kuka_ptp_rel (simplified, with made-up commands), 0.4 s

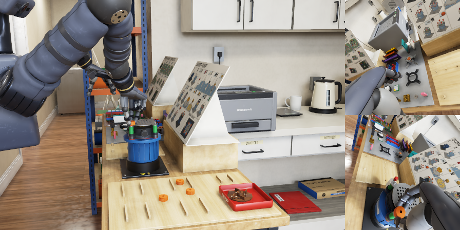R joints 145 41 -142 135 74 -29 61, 422 -104 194, 3 3 -100, 78 62 4, 18, tips 14 29 124, 23 62 125, 6 62 125, -10 42 56, -22 42 51. L joints 66 71 -41 126 70 -91 47, 472 304 240, 0 0 -100, -100 0 0, 96, tips 15 12 123, 21 -106 124, 4 -106 125, -13 -107 122, -28 -104 102. Torso joints 636. Base. Camera -62 -1149 446, 52 83 -20, 85 -53 -1

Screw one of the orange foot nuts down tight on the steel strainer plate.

R: PTP_REL {A1 -9.67, A2 -7.68, A3 16.37, A4 1.96, A5 -2.87, A6 -34.68, A7 43.47}
R: GRIP(3.7)
L: PTP_REL {A1 -0.19, A2 0.26, A3 0.04, A4 -0.03, A5 0.08, A6 0.31, A7 -0.13}
